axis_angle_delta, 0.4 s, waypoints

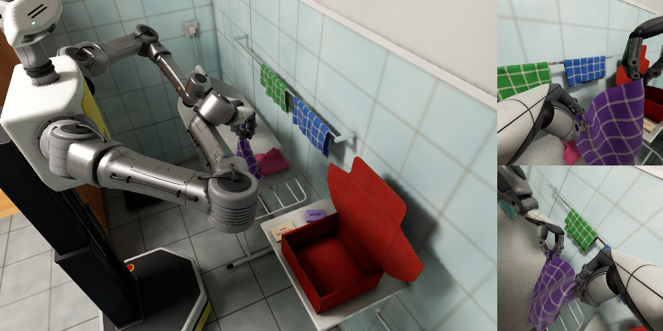R 561 -72 313, 9 6 -99, 85 52 10, 0, tips 18 48 132, 25 59 135, 7 58 135, -11 54 131. L 595 69 238, 3 -58 -81, -94 26 -21, 0, tips 18 -49 132, 25 -61 135, 6 -58 134, -11 -55 132. Base. Camera 283 -881 999, 24 67 -70, 92 -39 -6

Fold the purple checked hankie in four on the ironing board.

right position: -1.2 -0.6 -1.2; rotation: -0.02 -0.03 1.00 4.1; thumb: 0.1 1.5 -0.7; index: -0.2 -1.2 -0.5; middle: 0.0 -0.5 -0.2; ring: 0.0 0.0 0.0
left position: -2.4 1.2 1.6; rotation: 0.81 -0.24 -0.54 16.1; thumb: 0.1 -1.3 -0.6; index: -0.2 1.2 -0.4; middle: 0.0 0.3 -0.2; ring: 0.0 0.0 0.0
base: 0.0 0.0 0.0
